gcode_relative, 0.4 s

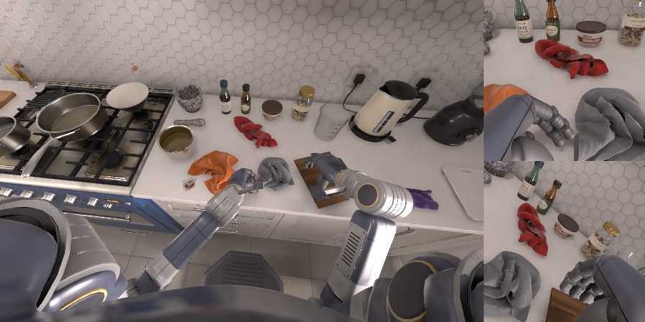R 390 -183 585, 15 11 -98, 96 21 17, 60, tips 15 10 125, 21 84 125, 4 85 125, -12 85 122, -27 87 109. L 398 -11 480, 20 -54 -82, -93 -35 0, 28, tips 15 -25 124, 23 -68 126, 6 -69 126, -10 -40 66, -21 -39 60. Base. Head 6 57. Camera 101 7 1095, 54 5 -84, 10 -100 0

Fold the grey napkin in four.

T1 G91 G1 X0.0 Y0.0 Z0.0 A0.0 B0.0 C0.0 S60.1
T2 G91 G1 X1.4 Y0.0 Z-13.5 A0.0 B0.1 C0.5 S20.5
T2 M100 (thumb) -0.2 -4.4 -0.8
T2 M100 (index) 0.0 3.7 -0.5
T2 M100 (middle) 0.0 3.6 -0.6
